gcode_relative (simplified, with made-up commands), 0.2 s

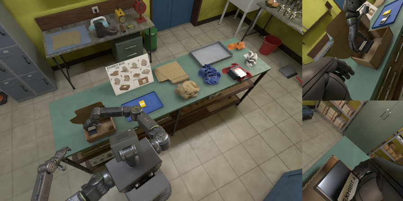R 547 138 932, 0 0 -100, 24 97 0, 70, tips 12 -2 105, 18 80 105, 3 80 106, -11 80 103, -23 78 90. L 399 349 1023, 7 -5 -100, -80 60 -9, 61, tips 12 -3 104, 18 -77 105, 3 -76 105, -10 -77 102, -23 -79 90. Base. Camera -162 18 2177, 44 -29 -85, -57 -82 -1

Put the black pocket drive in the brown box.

T1 G91 G1 X0.4 Y0.4 Z-23.4 A0.0 B0.0 C0.0 S55.0
T2 G91 G1 X0.0 Y0.0 Z0.0 A0.0 B0.0 C0.0 S61.4
